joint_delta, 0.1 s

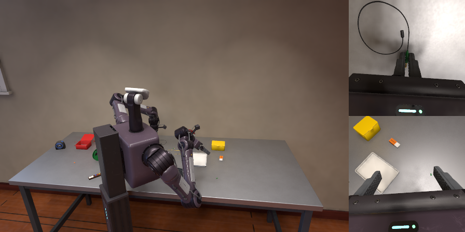R joints 27 8 -39 134 -12 -115 50, 454 -40 1004, 70 0 -71, 0 -100 0, 110. L joints -14 114 -10 107 -59 15 83, 379 482 833, 0 0 -100, -48 -88 0, 6. Torso joints 637. Base. Camera -346 -1073 1733, 47 80 -36, 85 -52 -4

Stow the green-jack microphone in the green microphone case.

L511504497502494506500494 B500500500
